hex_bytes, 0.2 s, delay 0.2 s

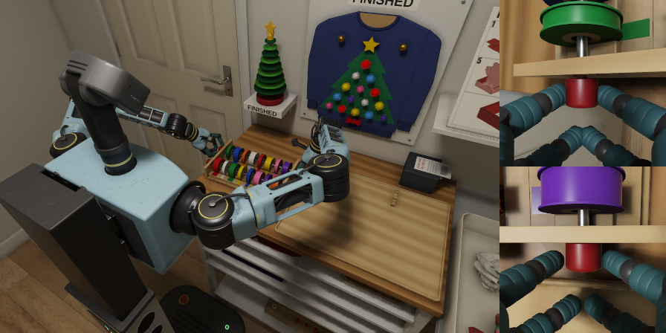R 168 763 805, -27 96 6, 46 8 88, 27, tips 19 -21 130, 19 22 131, -19 9 127, -19 -9 127. L -165 765 980, 58 76 31, -38 58 -72, 17, tips 18 16 130, 19 -17 130, -19 -5 130, -19 5 130. Base. Camera 802, -3 66 75, 100 4 0

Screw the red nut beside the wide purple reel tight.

7F18088074DC7FC72EC077F77F780E80080080080083C81C8007BC81D8088058094B17EA6AAFBC800800800800800800800800800800800800800800800
